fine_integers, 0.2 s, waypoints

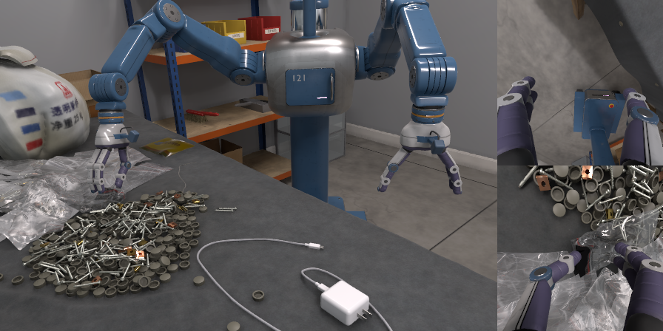R 619 -488 44, 27 0 -96, 92 -30 26, 49, tips 0 -7 147, 12 59 147, -12 59 147. L 659 225 54, 0 0 -100, 0 -100 0, 126, tips 0 75 145, 12 -74 147, -12 -74 147. Camera 1449 -13 450, -91 -15 -40, -13 99 -7
61906,-48827,4367,23852,17544,3304,4911,0,-714,14665,1151,5875,14659,-1152,5939,14668,65877,22540,5414,-31406,-18,35,12610,0,7515,14544,1152,-7409,14653,-1151,-7409,14653

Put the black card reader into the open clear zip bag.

62736,-49368,4155,23996,17532,3227,4971,0,-832,14672,1152,5853,14732,-1152,5878,14660,65916,22538,5388,-31406,-18,16,12610,0,7515,14544,1151,-7409,14653,-1152,-7409,14653
